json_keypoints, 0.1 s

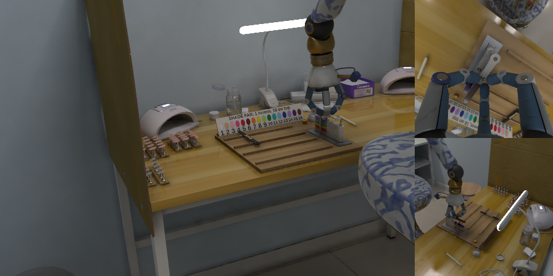R 471 69 84, 1 -10 -99, -11 99 -10, 12, tips 0 -16 134, 11 7 132, -10 7 132. Base. Camera -647 690 477, 92 -22 -33, -26 -96 -8
{"arm": {"points": [470.6, 81.0, 203.3, 473.1, 53.1, 85.6, 469.7, 84.5, 82.4], "thumb": [0.0, -15.9, 133.7], "index": [10.7, 7.5, 131.8], "middle": [-10.2, 7.4, 132.5]}, "base": [0.0, 0.0, 0.000]}

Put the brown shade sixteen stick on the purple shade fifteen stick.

{"arm": {"points": [471.1, 77.9, 201.9, 472.5, 49.7, 84.4, 469.7, 77.4, 81.1], "thumb": [0.0, -13.0, 131.2], "index": [9.6, 6.0, 131.1], "middle": [-9.6, 5.5, 131.5]}, "base": [0.0, -0.1, 0.000]}
